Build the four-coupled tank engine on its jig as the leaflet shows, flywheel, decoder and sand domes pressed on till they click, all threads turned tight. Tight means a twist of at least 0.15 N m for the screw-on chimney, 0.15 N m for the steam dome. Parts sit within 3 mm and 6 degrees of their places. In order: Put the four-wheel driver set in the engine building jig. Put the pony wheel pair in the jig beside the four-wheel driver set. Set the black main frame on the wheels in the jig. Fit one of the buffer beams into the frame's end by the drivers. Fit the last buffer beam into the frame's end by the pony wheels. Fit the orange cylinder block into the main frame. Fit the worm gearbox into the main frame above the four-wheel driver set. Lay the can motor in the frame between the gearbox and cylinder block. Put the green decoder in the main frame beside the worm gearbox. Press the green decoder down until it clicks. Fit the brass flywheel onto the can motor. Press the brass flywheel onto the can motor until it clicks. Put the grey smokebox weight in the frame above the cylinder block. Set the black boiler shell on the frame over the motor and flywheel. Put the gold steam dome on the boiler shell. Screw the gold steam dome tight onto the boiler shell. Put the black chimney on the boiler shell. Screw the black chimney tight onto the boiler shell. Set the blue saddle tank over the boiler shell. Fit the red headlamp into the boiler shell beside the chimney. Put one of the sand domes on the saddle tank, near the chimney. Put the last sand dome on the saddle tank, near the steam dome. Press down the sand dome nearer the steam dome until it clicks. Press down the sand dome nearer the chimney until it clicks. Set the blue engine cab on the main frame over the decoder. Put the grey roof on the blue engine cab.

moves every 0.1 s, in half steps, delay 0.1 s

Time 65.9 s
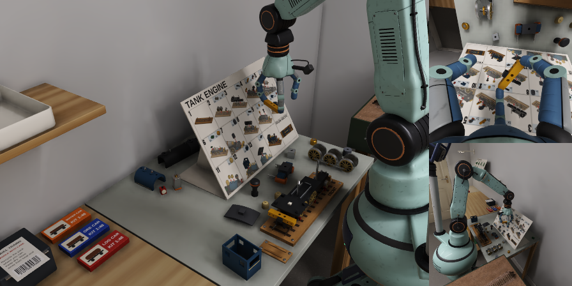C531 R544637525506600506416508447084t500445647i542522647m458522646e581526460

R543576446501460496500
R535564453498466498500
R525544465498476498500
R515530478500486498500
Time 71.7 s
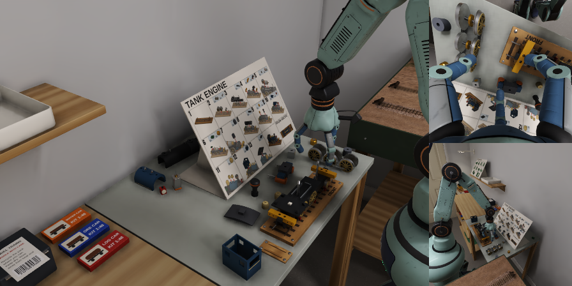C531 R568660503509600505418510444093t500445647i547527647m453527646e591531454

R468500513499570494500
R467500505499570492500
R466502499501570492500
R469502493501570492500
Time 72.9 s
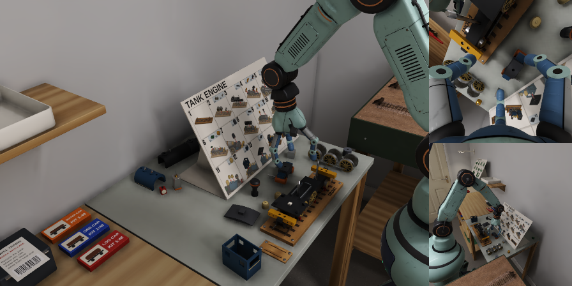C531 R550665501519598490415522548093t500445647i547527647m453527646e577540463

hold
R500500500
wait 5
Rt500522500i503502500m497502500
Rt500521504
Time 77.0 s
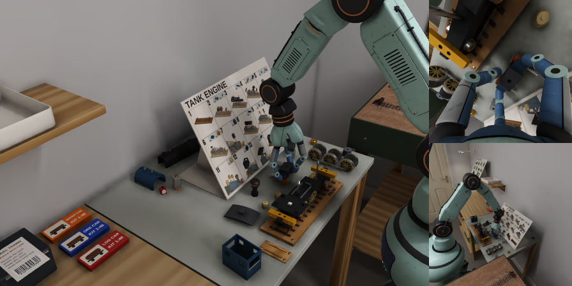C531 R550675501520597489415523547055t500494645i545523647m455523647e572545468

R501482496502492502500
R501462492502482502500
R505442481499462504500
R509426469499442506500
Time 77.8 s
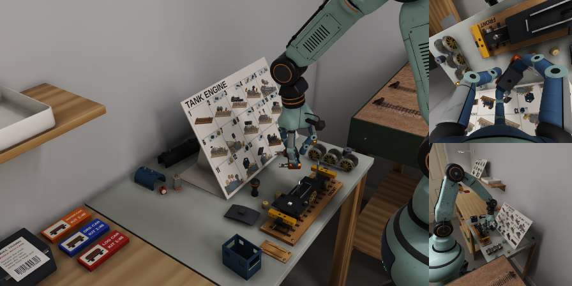C531 R553650490517599504403517481055t500494645i545523647m455523647e592529446

R537444467502426498500
R548464477503428494500
R545486486501436494500
R537500493501448494500
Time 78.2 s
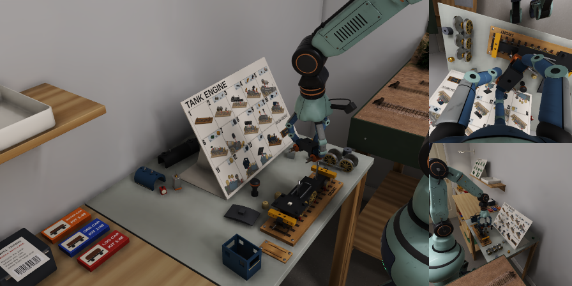C531 R562641485514598515427520435055t500494645i545523647m455523647e607525435

R523512497503464496500
R510520498501480496500
R504526499
R500530500
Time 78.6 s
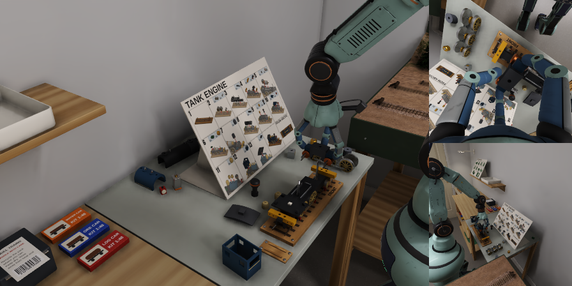C531 R565645484514597518441523423055t500494645i545523647m455523647e607525434

R500520500
hold
hold
hold
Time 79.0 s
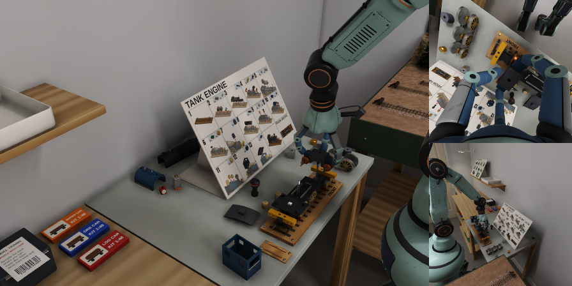C531 R565648484514597518441523423055t500494645i545523647m455523647e605525436

R500500500502500500500
R498502498506500499500
R498504498510502498500
R498508498509502497500
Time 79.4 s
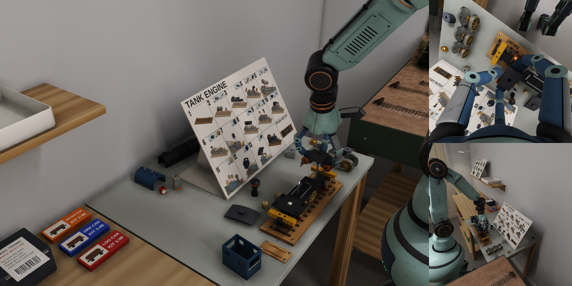C531 R565649484515596523440528425055t500494645i545523647m455523647e605525436

R498510500
R500510500
R502510500
R500510500
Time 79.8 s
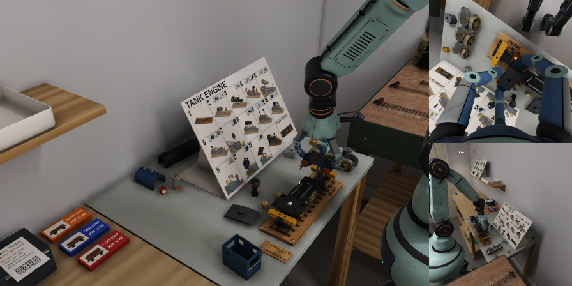C531 R565651484516596524440528425055t500494645i545523647m455523647e603525437

R500510500
R500510500
R500510500
R500510500
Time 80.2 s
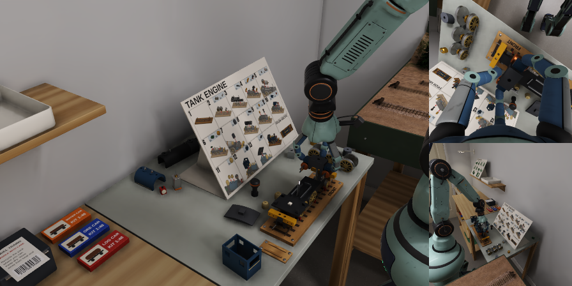C531 R565653484516596524440528425055t500494645i545523647m455523647e601526438

R500510500
R500510500
R500510500
R500508500
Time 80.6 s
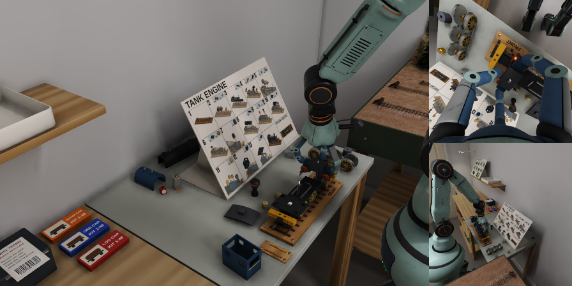C531 R565656484516596524440528425055t500494645i545523647m455523647e599527440

R500510500
R500510500
R500510500
R500510500
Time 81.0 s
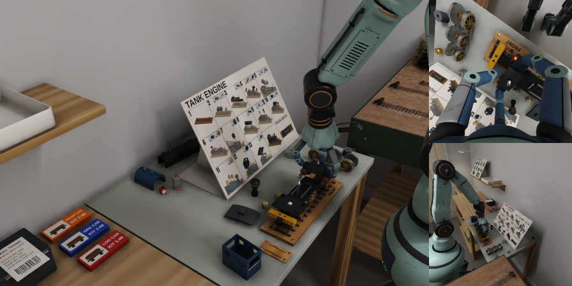C531 R565659484516596524440528425055t500494645i545523647m455523647e597527441

R500510500
R500510500
R500510500
R500510500
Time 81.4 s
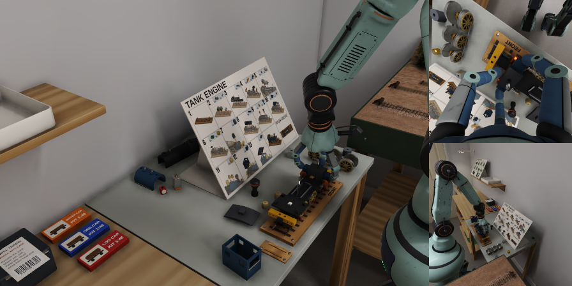C531 R565661484516596524440528425055t500494645i545523647m455523647e595528442

R500510500
R500510500
R500510500
R500510500
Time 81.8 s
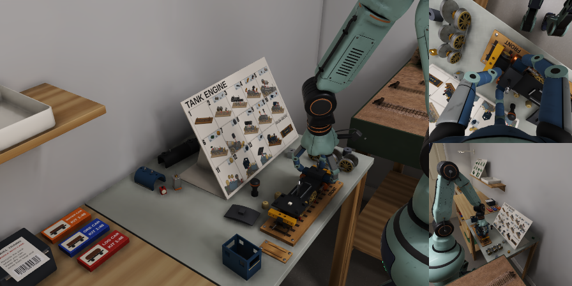C531 R565663484516596524440528425055t500494645i545524647m455523647e592529444

R500510500
R500510500
R500510500
R500508500
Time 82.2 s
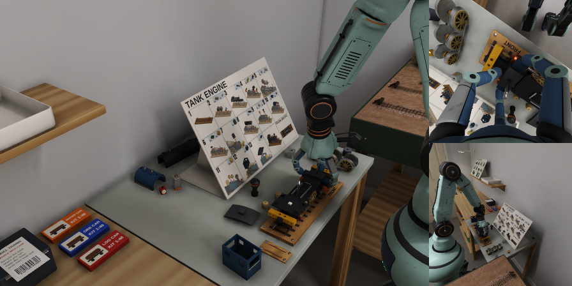C531 R565666484516596524440528425055t500494645i545524647m455523647e590530445

R500504500
R500502500
hold
hold
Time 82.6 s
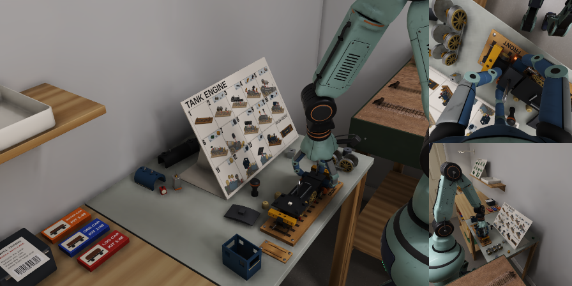C531 R565667484516596524440528425055t500494645i545524647m455523647e589530445

R500500500
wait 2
Ri492499499m507499499
Ri497500500m503500500
Rt500499500i501501500m499501500
Rt500496500i503502500m497502500
Rt500494500i504502500m496502500
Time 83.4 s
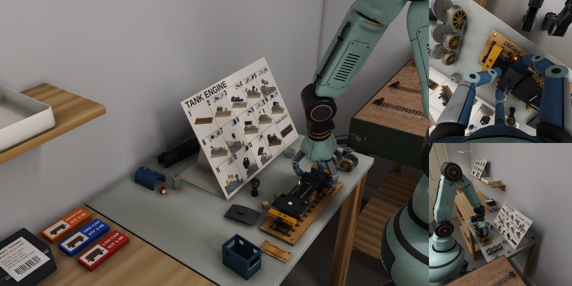C531 R565667484516596524440528425059t500493645i547524647m454524647e589530445

Rt500471501i514509500m486509500
Rt500454502i521514500m479514500
Rt500459501i515510500m486511500
Ri504504499m496504499
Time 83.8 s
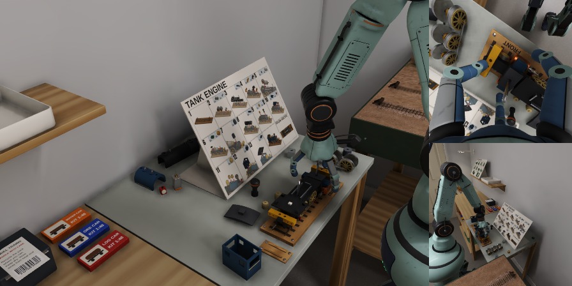C531 R565667484516596524440528425119t500447648i566537647m435537647e589530445

Ri495498499m505498499
Rt500498499i493497499m507496499
Ri492496500m508496500
Ri492496500m508496500
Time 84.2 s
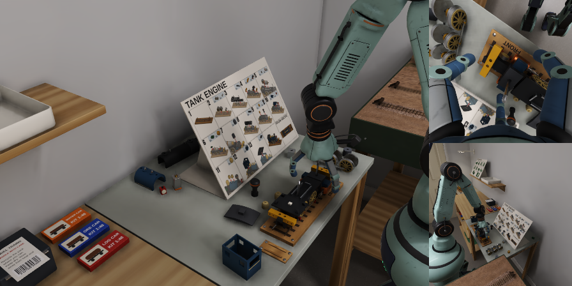C531 R565667484516596524440528425111t500443647i558534646m442533646e589530445

Ri492495500m508496500
hold
hold
hold
hold
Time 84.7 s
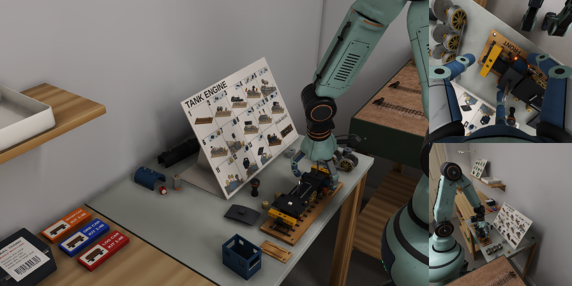C531 R565667484516596524440528425099t500443647i550529646m450529646e589530445

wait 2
R500498500
R500480500
R500462500
R499460506498496502500
R499470520496494501500
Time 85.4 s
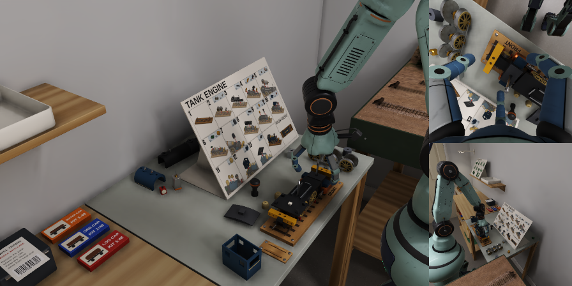C531 R565660485515596523441527424099t500443647i550529646m450529646e595528442

R496486552490488502500
R490500581483482506500
R479508602481480507500
R469514611483478508500
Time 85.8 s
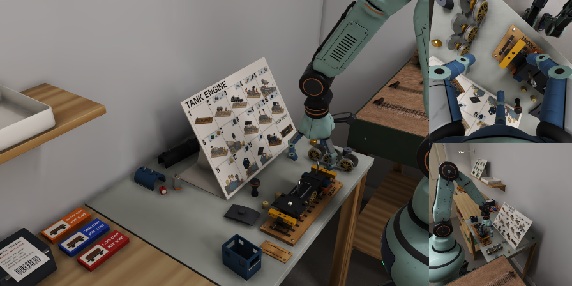C531 R563659500509599514449516415099t500443647i550529646m450529646e592530449

R461524609485478508500
R461534599487480508500
R467536582489482508500
R476536563493484509500
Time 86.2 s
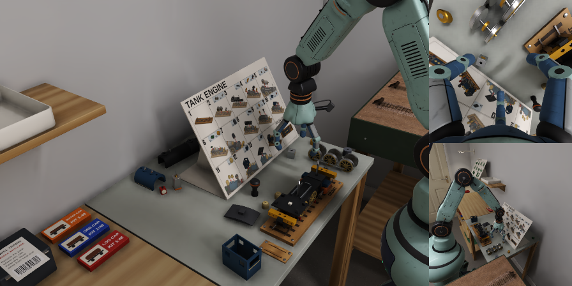C531 R555665522502600503462504408099t500443647i550529646m450529646e583539468

R486532536495490505500
R494526513
R497516504
hold
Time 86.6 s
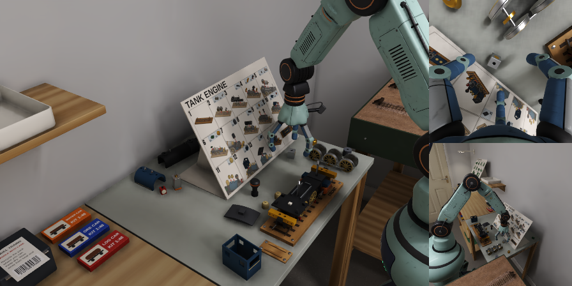C531 R553671527500600501466501406099t500443647i550529646m450529646e580544475

hold
hold
R500500498500498500500
hold
hold
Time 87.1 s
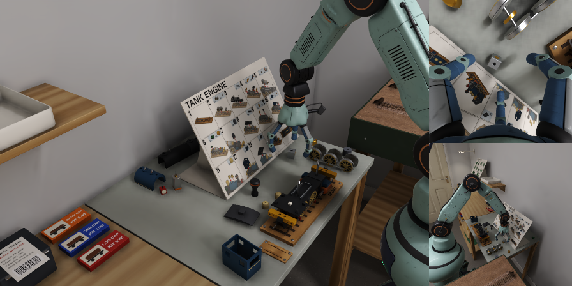C531 R553671527500600501466501406099t500443647i550529646m450529646e580544474

Rt500508500i492496500m509494500
Rt500518500i481489501m518489501
Rt500516500i488493504m511493504
Ri489494504m510494504
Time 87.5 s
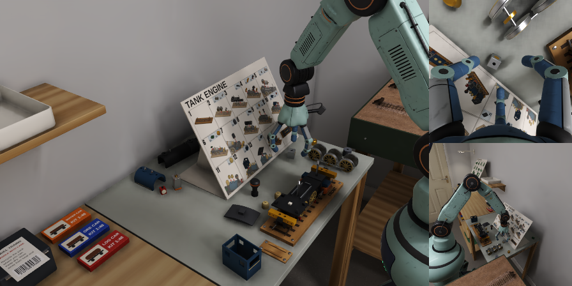C531 R553671527500600501467501406070t500458647i538521648m463521648e580544474

Ri488493502m512493502
Ri484491500m515491500
Ri483490498m517491499
Ri483490497m516491497
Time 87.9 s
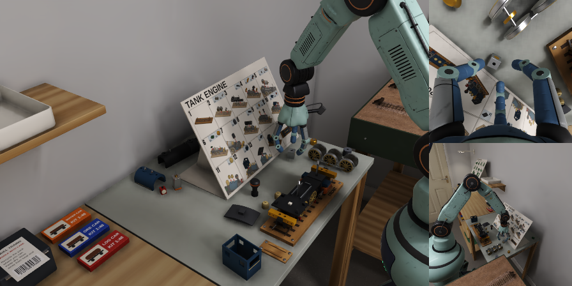C531 R553671527500600501466501406045t500460647i523513650m477513650e580544474

Ri486492497m515492497
hold
hold
hold
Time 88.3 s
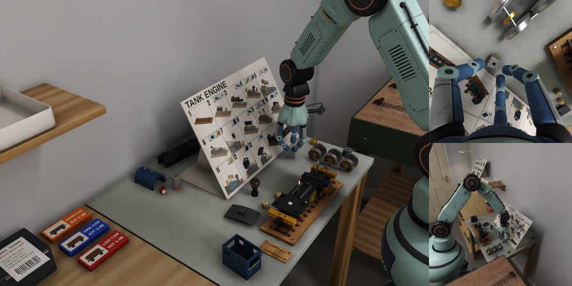C531 R553671527500600501466501406025t500461647i509505647m491505647e580544474

R500516502
R501532504
R501534504
R500528500
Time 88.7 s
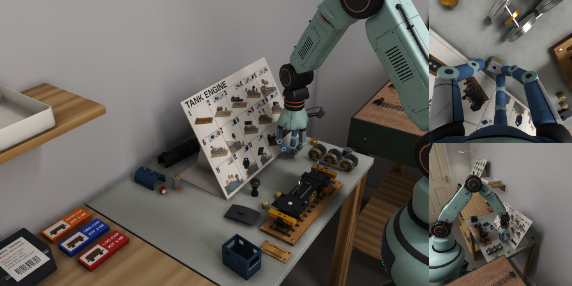C531 R553676527500600501466501406024t500461647i509505647m492505647e579546477

R500516498
hold
R500500500
hold
Rt500506501
Rt500504501
